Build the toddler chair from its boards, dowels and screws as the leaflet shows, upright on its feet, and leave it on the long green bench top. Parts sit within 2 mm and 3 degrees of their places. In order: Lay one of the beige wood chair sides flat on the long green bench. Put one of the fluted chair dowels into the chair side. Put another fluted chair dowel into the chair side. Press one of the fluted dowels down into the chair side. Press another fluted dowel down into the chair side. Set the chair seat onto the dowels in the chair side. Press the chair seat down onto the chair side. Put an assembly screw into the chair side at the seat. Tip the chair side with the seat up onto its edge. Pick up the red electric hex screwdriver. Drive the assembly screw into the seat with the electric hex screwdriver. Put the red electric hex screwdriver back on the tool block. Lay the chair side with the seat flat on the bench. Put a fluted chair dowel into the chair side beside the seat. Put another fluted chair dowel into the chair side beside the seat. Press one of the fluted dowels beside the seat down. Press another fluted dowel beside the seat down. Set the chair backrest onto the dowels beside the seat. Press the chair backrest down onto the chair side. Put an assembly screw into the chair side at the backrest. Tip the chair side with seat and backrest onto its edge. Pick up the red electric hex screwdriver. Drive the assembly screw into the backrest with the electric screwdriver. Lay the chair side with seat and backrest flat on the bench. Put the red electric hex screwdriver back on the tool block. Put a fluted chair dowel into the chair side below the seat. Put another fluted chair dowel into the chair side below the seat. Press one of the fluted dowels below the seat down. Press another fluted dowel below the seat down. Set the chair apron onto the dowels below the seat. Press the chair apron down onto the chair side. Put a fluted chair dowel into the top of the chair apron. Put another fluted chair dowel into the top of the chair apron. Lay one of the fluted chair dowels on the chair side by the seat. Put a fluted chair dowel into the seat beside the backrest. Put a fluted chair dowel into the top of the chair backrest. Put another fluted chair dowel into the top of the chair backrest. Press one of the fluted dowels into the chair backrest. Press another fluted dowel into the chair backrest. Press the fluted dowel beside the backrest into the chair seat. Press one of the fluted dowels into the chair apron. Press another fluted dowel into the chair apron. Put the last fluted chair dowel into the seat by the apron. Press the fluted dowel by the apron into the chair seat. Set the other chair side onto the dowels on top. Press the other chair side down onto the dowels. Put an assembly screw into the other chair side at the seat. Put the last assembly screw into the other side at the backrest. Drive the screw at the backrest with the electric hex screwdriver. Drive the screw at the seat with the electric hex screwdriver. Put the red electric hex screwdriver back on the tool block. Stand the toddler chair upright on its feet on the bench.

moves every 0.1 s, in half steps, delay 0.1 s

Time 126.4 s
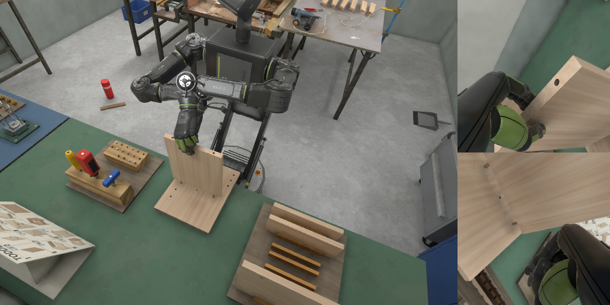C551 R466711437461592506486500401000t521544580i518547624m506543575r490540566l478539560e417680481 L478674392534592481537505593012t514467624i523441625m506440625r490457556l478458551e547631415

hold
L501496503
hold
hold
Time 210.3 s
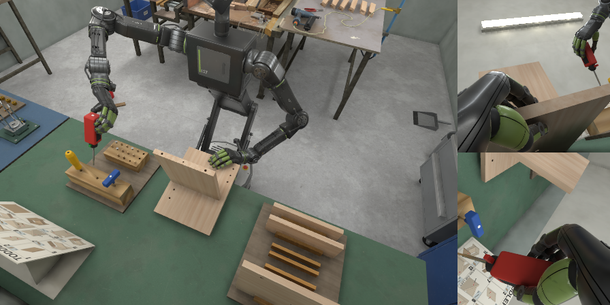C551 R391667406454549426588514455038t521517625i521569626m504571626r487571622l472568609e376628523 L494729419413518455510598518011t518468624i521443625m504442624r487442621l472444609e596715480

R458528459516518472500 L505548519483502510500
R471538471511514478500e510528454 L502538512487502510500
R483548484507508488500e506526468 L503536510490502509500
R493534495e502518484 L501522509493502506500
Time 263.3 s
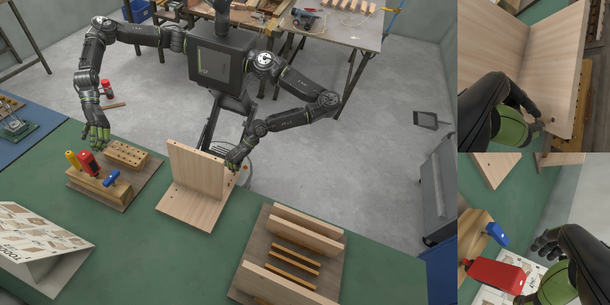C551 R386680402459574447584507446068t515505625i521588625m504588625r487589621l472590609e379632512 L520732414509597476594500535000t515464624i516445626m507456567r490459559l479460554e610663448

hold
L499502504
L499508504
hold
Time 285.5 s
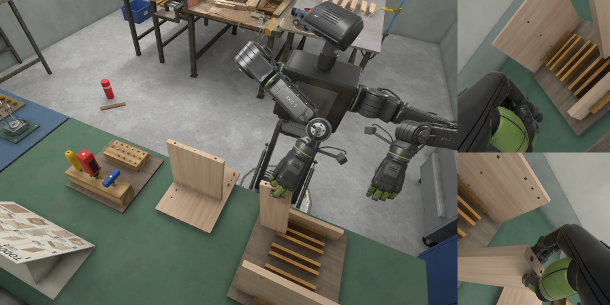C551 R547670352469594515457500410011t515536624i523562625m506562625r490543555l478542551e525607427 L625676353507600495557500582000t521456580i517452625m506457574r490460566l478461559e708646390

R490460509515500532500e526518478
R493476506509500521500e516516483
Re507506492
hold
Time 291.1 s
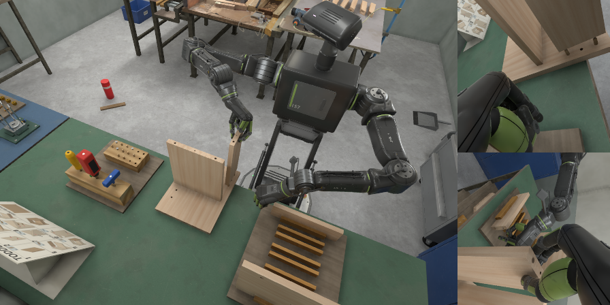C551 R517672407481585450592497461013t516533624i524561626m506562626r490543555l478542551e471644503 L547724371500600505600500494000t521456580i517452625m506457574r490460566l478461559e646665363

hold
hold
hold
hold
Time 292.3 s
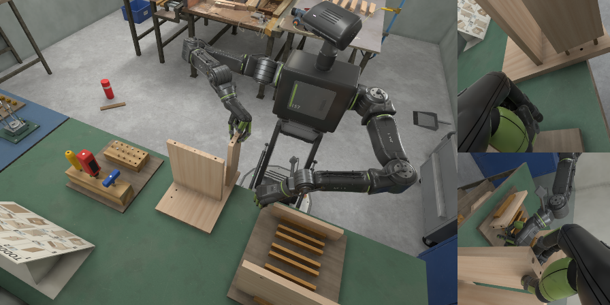C551 R517672406482585450591496460013t516533624i524561626m506562626r490543555l478542551e471644504 L547724371500600505600500494000t521456580i517452625m506457574r490460566l478461559e646665363

R506496502499496497500
R506496502500496500500
R506496502500496500500
R504496501500496500500
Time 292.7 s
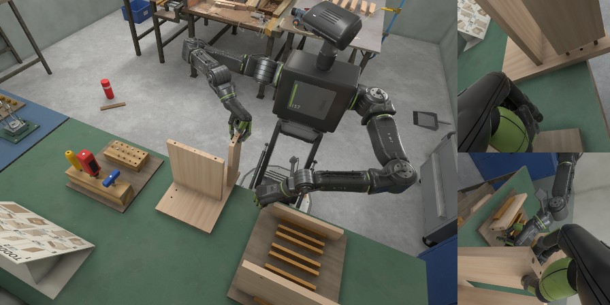C551 R517672406484585449592495462013t515534624i524561626m506562626r490543555l478542551e471644504 L547724371500600505600500494000t521456580i517452625m506457574r490460566l478461559e646665363

R504496501500496500500
hold
hold
hold
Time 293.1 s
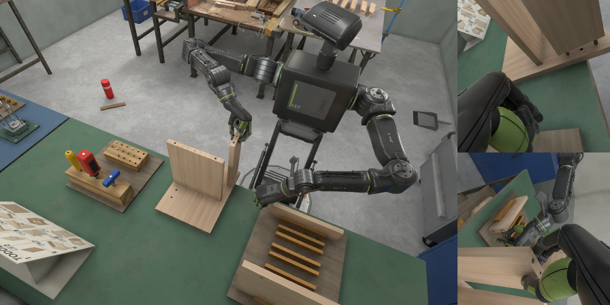C551 R517672406485585449593494464013t515534624i524561626m506562626r490543555l478542551e471644504 L547724371500600505600500494000t521456580i517452625m506457574r490460566l478461559e646665363

R504494501500502500500
R503494503500504500500
R503496503500504500500
R503496503500504500500
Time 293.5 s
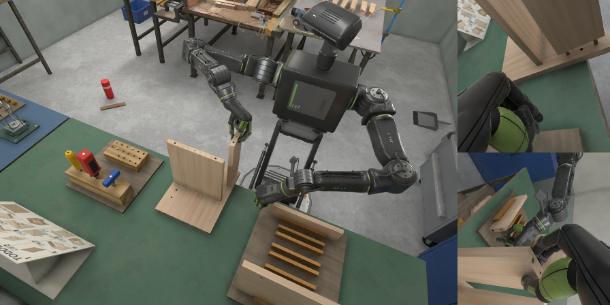C551 R517672406484585449592494462013t515534624i524561626m506562626r490543555l478542551e471644504 L547724371500600505600500494000t521456580i517452625m506457574r490460566l478461559e646665363

R503496503500504500500
R501496503499504502500
hold
hold
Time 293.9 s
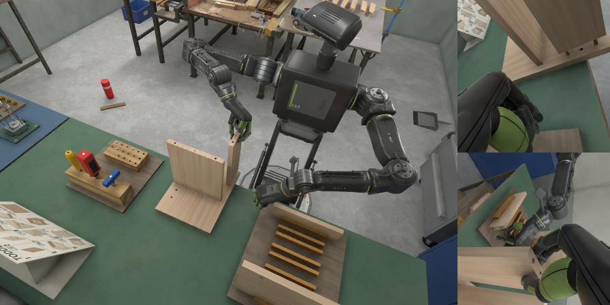C551 R517672407483585450591495460013t515534624i524561626m506562626r490543555l478542551e471645504 L547724371500600505600500494000t521456580i517452625m506457574r490460566l478461559e646665363

hold
R504498501
hold
hold
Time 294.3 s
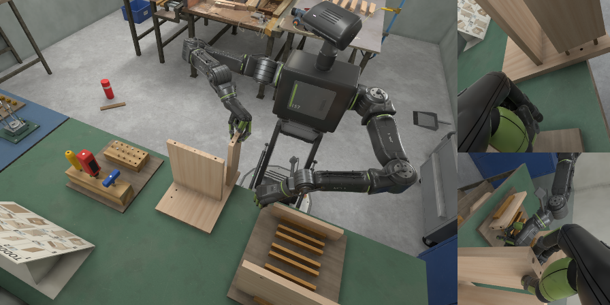C551 R517672407483585450591495460013t515534624i524561626m506562626r490543555l478542551e471645504 L547724371500600505600500494000t521456580i517452625m506457574r490460566l478461559e646665363

R502498501
hold
hold
R504498501
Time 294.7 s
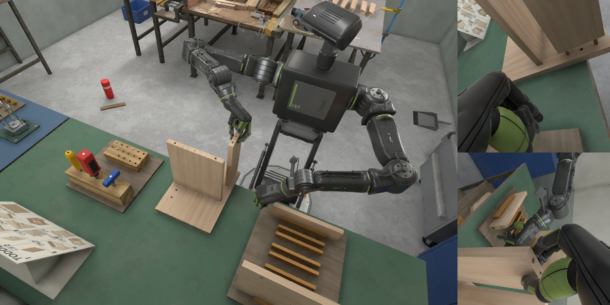C551 R517673406483585450591495460013t515534624i524561626m506562626r490543555l478542551e471645504 L547724371500600505600500494000t521456580i517452625m506457574r490460566l478461559e646665363

R504502501
R504508501
R504510501
R504508501
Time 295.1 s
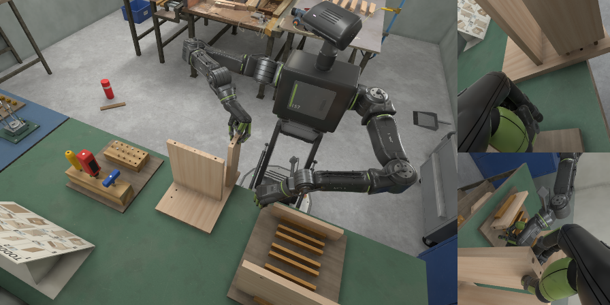C551 R517674406483585450591495460013t515534624i524561625m506562626r490543555l478542551e471645504 L547724371500600505600500494000t521456580i517452625m506457574r490460566l478461559e646665363

R504506501
hold
hold
R502510501
R502514501
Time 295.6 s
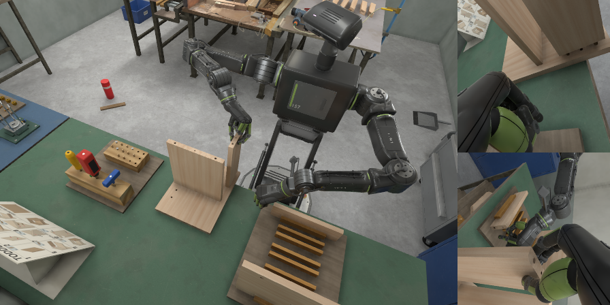C551 R517675406482584449591494459013t515534624i524561625m506562626r490543555l478542551e471645505 L547724371500600505600500494000t521456580i517452625m506457574r490460566l478461559e646665363

R502516501
R502520501t502512496i499493497m500494497
R502516501t501504499i500498499m500498499
R502506501t501499500i500501500m500501500
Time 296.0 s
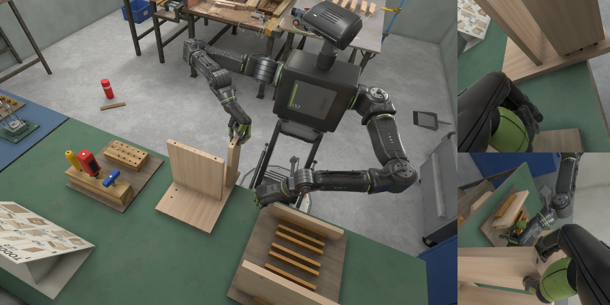C551 R517677406482584449591494459013t513533624i524561625m506561625r490543555l478542551e471646505 L547724371500600505600500494000t521456580i517452625m506457574r490460566l478461559e645665363

R502500501t501498500i500504501m500504501
R504496501t501496500i500505500m500505500
R504492501t502486500i500514500m500514500r500498504l500498504
R504490501t501488500i500511500m500511500r500499503l500499503
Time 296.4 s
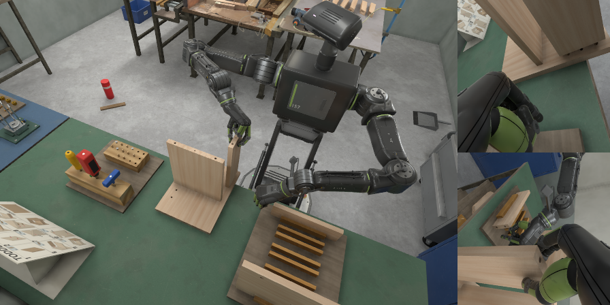C551 R517677406482585450591495459020t514530624i524564625m507565626r490543555l478542551e471646505 L546724371500600505600500494000t521456580i517452625m506457574r490460566l478461559e646665363

R504490501t501492500r500498506l501498506
R505488504m500501500l501500503e501492503
R507474514r500500502l500500503e503492508
R510458523r500500502l500500502
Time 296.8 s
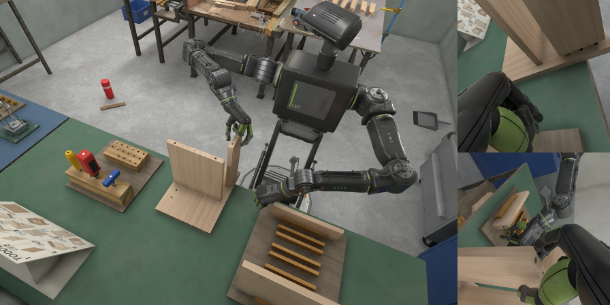C551 R517675407483585450591495460042t515519624i524575625m507576626r490541562l479540556e471645505 L547724371500600505600500494000t521456580i517452625m506457574r490460566l478461559e646665363

R512450529r500500502
R512452529500502500500
R510470519r500500502l500500501
hold
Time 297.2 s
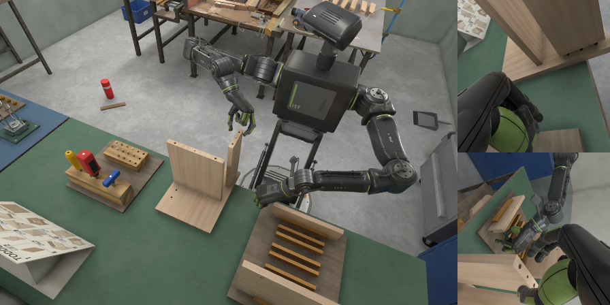C551 R519666412482584449591495459042t515518624i524575625m507576626r490541564l478540558e472645508 L547724371500600505600500494000t521456580i517452625m506457574r490460566l478461559e646665363

Rr500500502
R503498499r500499501l501499501
hold
hold
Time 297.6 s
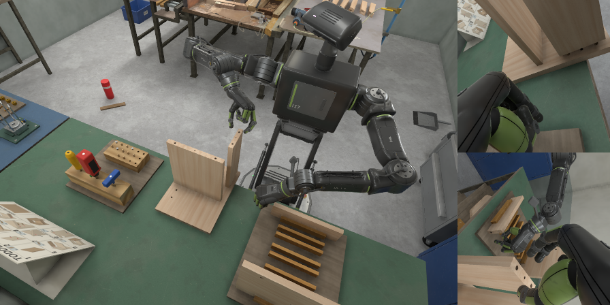C551 R519665413482585450591495459042t515518624i524575625m507576626r490540566l478539559e472645508 L547724371500600505600500494000t521456580i517452625m506457574r490460566l478461559e646665363

Rt504502501i500504500
Rt529517498i501519499m500512502r500500505l500500501
Rt549538485i502541492m500537501r498510535l500500514
Rt546556468i502555478m499556491r493552553l492522540
Rt518563457i501544475m498556478r493595529l481564536
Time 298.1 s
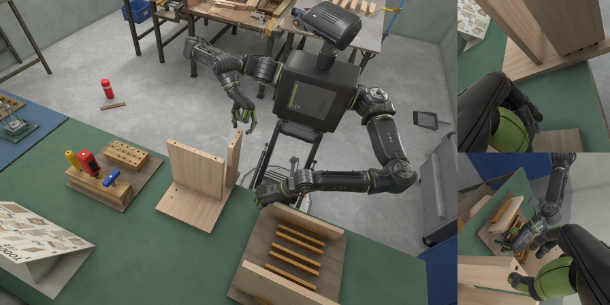C551 R519665413482585450591495459045t546535622i525597624m507592629r490539578l479538564e472645508 L547724371500600505600500494000t521456580i517452625m506457574r490460566l478461559e646665363

Rt491551462m498534482r495586498l480579508
Rt488526480i500509491m499515489r499547482l488555488
Rt493506496i499500500m499502498l498516491
Rt499492507i494478518m499479512r500494504l500502499
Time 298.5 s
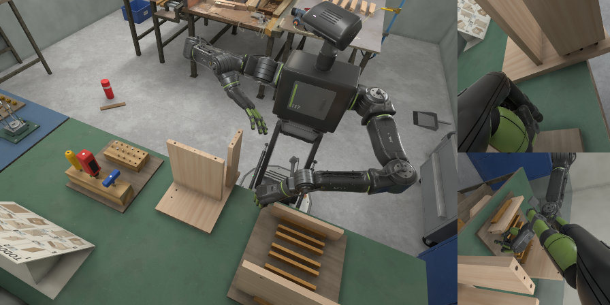C551 R519665413482585450591495459028t562601575i526641599m505647609r483636606l459614593e472645508 L547724371500600505600500494000t521456580i517452625m506457574r490460566l478461559e646665363

Rt494478513i491445529m499432514r502454517l503480511
Rt482466512i492420521m501405481r506413496l511444507
Rt470458501i497435507m502426454r507418459l517428478
Rt470464493m502468460r504454451l513449461
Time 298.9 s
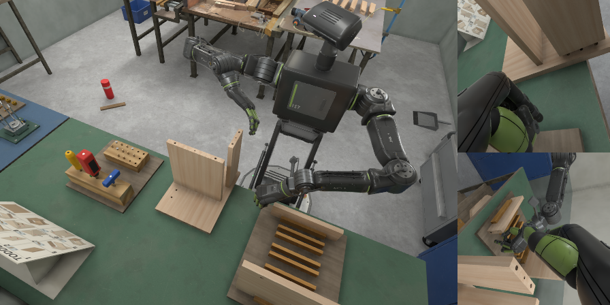C551 R519665413482585450591495459000t552581588i516588628m504575619r486586619l464590604e472645508 L547724371500600505600500494000t521456580i517452625m506457574r490460566l478461559e646665363

Rl509482467
Rt491491497m501499494
Rt496496498i500495499m500500495r500500494l501499494
R501496496503504493500t498498499m500500496l500500495 L498476510499496502500
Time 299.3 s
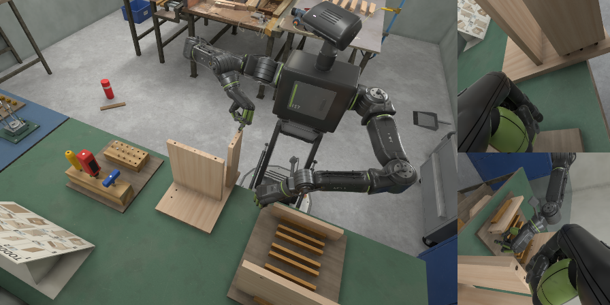C551 R519665413482585450591495459000t523546581i517552626m506543579r490540571l477538564e472645508 L547724371500600505600500494000t521456580i517452625m506457574r490460566l478461559e646665363

R496496488509510482500 L491440529500488506500
R492496482514516476500 L487412542499484508500
R490496481515518474500 L486404546499482508500e493450497
R490496481513518473500 L486402546498480510500e488446497
